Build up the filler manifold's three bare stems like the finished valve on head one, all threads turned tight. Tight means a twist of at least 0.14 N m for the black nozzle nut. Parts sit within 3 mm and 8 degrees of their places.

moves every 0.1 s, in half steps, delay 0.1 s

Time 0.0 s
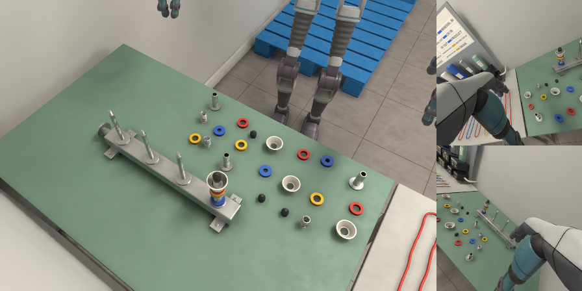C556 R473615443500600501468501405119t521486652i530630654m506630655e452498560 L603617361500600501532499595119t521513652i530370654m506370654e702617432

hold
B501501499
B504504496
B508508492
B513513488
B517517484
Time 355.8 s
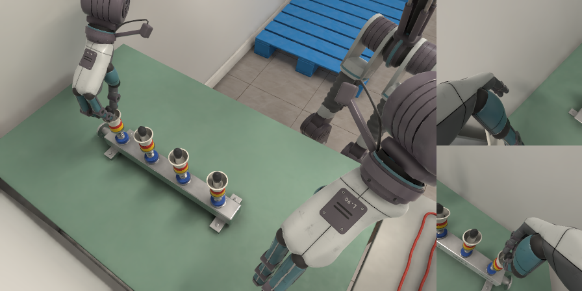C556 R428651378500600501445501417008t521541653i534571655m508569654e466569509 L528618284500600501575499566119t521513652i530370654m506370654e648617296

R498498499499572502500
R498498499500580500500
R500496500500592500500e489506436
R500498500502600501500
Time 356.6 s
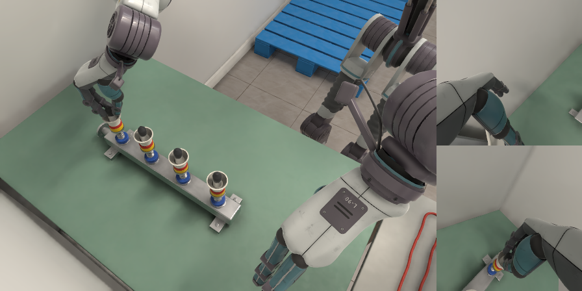C556 R428651379500600498406501533009t521540653i533570655m508568654e464573486 L528617284500600501575499566119t521513652i530370654m506370654e648617295

R500498500502606499500t500502500i500499500m500499500e508514394
R500498500502592499500t501500500i500501500m500501500e510482409
R502498501504552499500t501500500e507468442
R500500500502502499500t501500499i500502500m500501499
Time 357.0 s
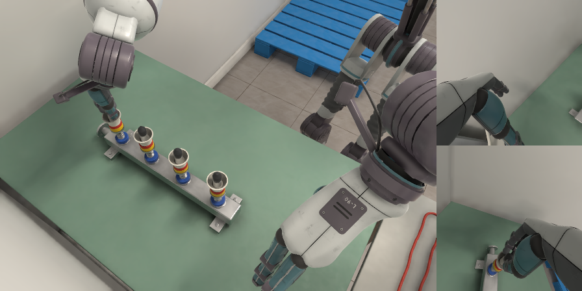C556 R428651379499600499449501586012t520538654i534571655m508569655e465574466 L528617284500600501575499566119t521513652i530370654m506370654e648617295

R500500500502450499500t501500499i500502500m500501499e492474533
R499500502502414499500t501497500i500504500m500503500
R499498502501398498500t501495500i500507500m500509500
R500498500498396499500m500511500
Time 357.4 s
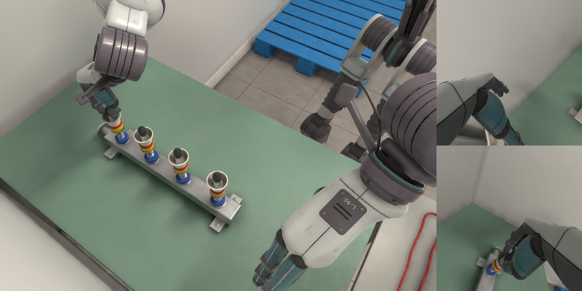C556 R428651379500600501418500557016t521536653i534574655m508572654e464569470 L528618284500600501575499566119t521513652i530370654m506370654e648618295

R500498500498396499500t500499500m500506500
R500500500498396499500t500502500e505488606
R500500500498396499500
R499500502498400499500t500502500e512492589
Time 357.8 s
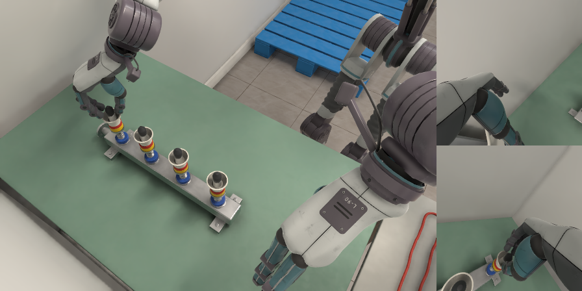C556 R428651378500600502401500484024t521535653i534579655m508580654e464566491 L528617284500600501575499566119t521513652i530370654m506370654e648618295

R499500502496412499500
R498498501497422497500
R500502500499430498500e507492533
R500500500499438498500
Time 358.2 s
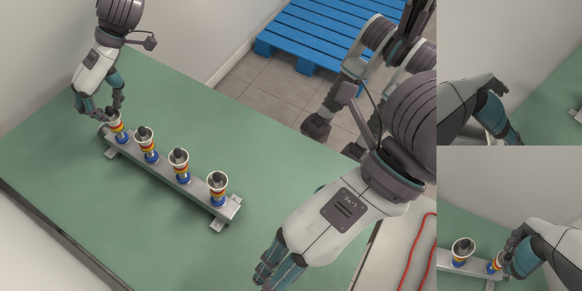C556 R428651379499600502431501428023t521536653i534579655m508580654e466565505 L528617284500600501575499566119t521513652i530370654m506370654e648617296

R498498499499444498500
R498500499499446498500
R498500499497446497500
R498500499497446497500
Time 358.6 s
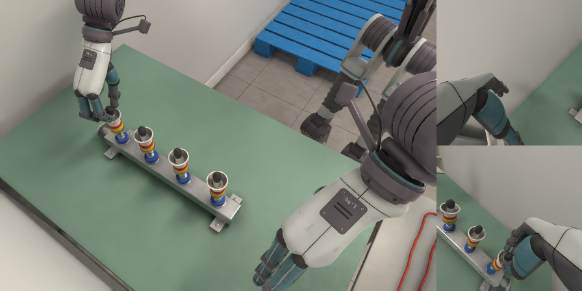C556 R428651378499600502462501408023t521536653i534579655m508580654e466564508 L528618284500600501575499566119t521513652i530370654m506370654e648617296

R499500498499446498500e498542491
R501498498501444498500e500562485
R500502500501438498500e502578473
R499498498501428498500e503580455
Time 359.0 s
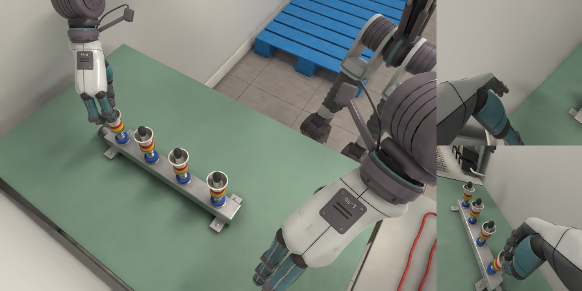C556 R428651378499600501502501400023t521536653i534579655m508580654e466573506 L528618284500600501575499566119t521513652i530370654m506370654e648618296

R501504498501420498500t500501500i500497500m501499500e501578432
R502504499501410498500t500504500i500495500m501496500
R501500498501412498500i500494500
R501498496502444499500t500504500i500494499m500496500
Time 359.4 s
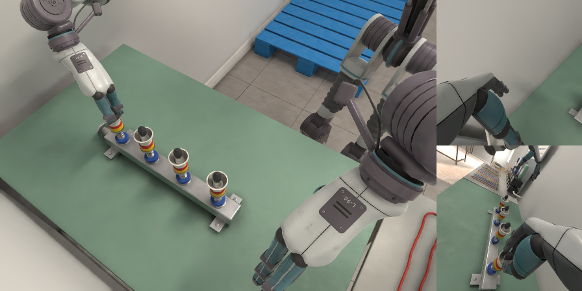C556 R428651378499600499564500423018t521538653i534576655m509577654e466587493 L528617284500600501575499566119t521513652i530370654m506370654e648618295

Rt500504500i500494499m500496500
R502498501t500499500i500495500m500496500
Rt500499500i500501500m500496500
Rm500496501
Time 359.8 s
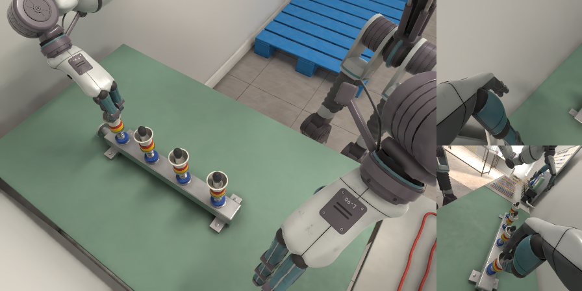C556 R428651378499600500576500435013t521538654i534571655m509572654e466588484 L528617284500600501575499566119t521513652i530370654m506370654e648618295

Rm500499501
R498502499500526500500t501507499i499496500m499499499
R498502501500568500500t501510498i499494499m499498498
R499498504500590500500e504480599
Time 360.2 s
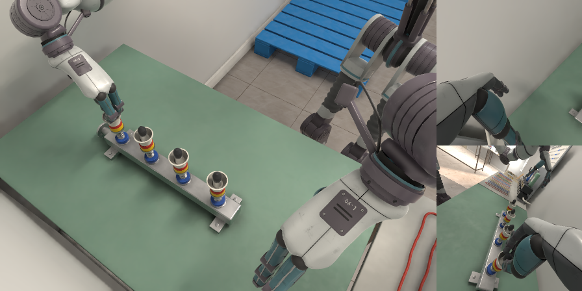C556 R428651377499600501566501425012t521539653i534571655m509570654e466588486 L528618283500600501575499566119t521513652i530370654m506370654e648618295

R499496502498588501500t501509498i499494498e501446590
R500498500498582501500t503510498i499493498m500497499e500426571
R500498500496572501500t503511497i499492497m500496498e503438555
R500498500496562501500t503512496i498491497
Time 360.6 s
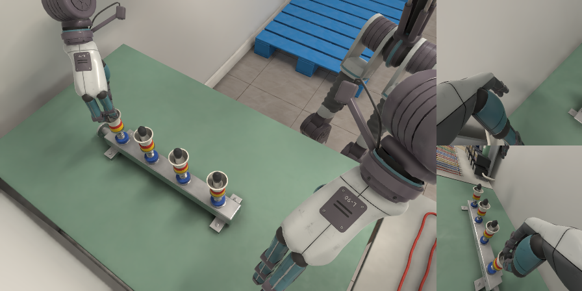C556 R428651378500600502508502400009t520540653i534571655m509570654e466579503 L528617284500600501575499566119t521513652i530370654m506370654e648618295

R499498502498558501500t504513496
R499498502498558501500e501468517
R500498500499558502500
R500498500500556500500
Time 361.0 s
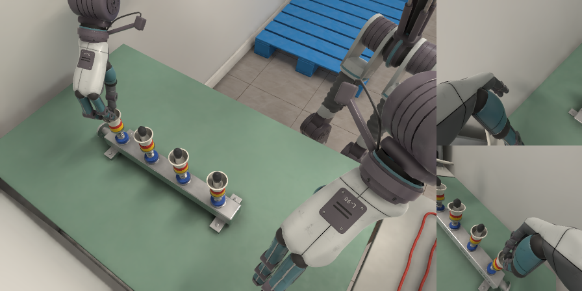C556 R428651378500600501465501406009t521541653i534571655m509569653e466571509 L528617284500600501575499566119t521513652i530370654m506370654e648618295

R500498500500556500500e499494496
R500498500499562502500
R500498500499572502500
R499498498499578502500e491506460
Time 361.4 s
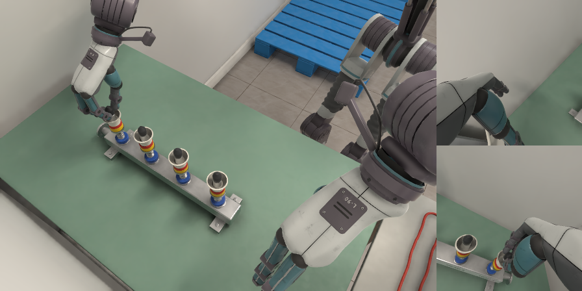C556 R428651379500600500428501430009t521541653i534571655m509569653e466570508 L528617284500600501575499566119t521513652i530370654m506370654e648617296

R499498498500588500500
R499498498502600501500e488508419
R498498499502604501500
R498498499502606501500e494512394
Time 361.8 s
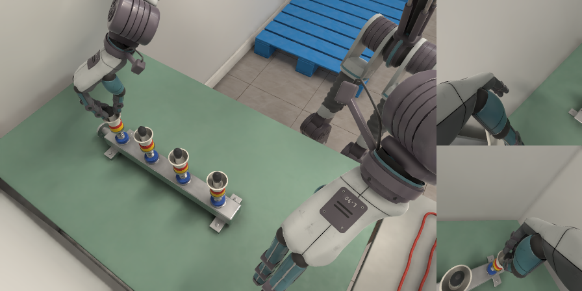C556 R428651379501600499400501491009t521540653i534570655m509568653e464572497 L528617284500600501575499566119t521513652i530370654m506370654e648618295

R501498498502606501500
R501498498504604499500t503511498i499494498m500499500e505520391
R500498500505604497500t501504499i500498499e509516392
R501498498504598499500t501500500i500501500m500501500e510488401
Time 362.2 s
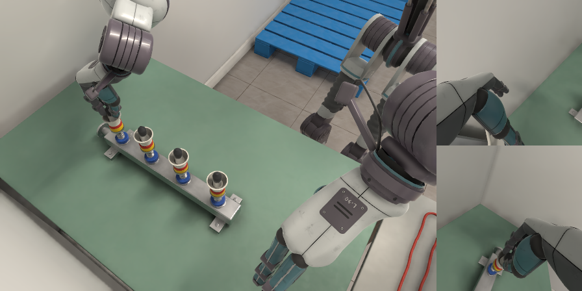C556 R428651379500600498423501563009t520540653i534570655m509569653e464576477 L528617284500600501575499566119t521513652i530370654m506370654e648618295

R501500498504562499500e505474433
R500496500502514499500t501500500i500502500m500501500
R499500502502460499500t500499500m500500499e495474526
R498498499501418498500t500497499i500504500m500503499
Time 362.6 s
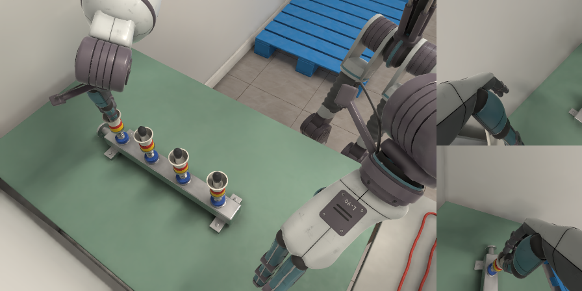C556 R428651378500600500446500584012t520538653i534572655m509570653e465573464 L528618283500600501575499566119t521513652i530370654m506370654e648618295

R498500501500400500500t501495499i500507500m500508500e492470585
R501502502500396500500t501496500i500507500m500509501
R502500501500396500500t501498500m500506501
R500500500499396498500t500501501m500502501
